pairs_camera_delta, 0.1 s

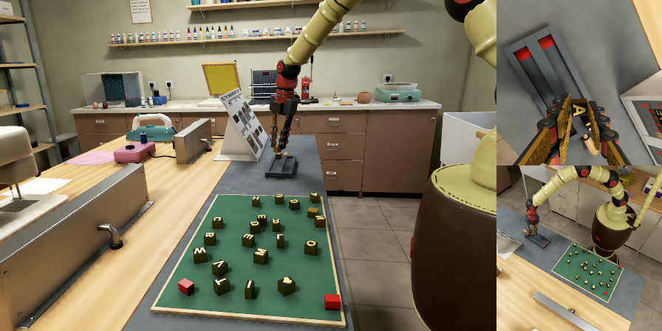R 113 -84 1205, -10 91 40, -80 -31 52, 23. Base. Camera 400, -4 -95 -32

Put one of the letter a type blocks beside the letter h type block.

position x=+8 y=-2 z=+28 rotation rx=+0.5 ry=-16.1 rz=-3.7 grip=-6 | base forward=+0 left=+0 turn_left=+0.0
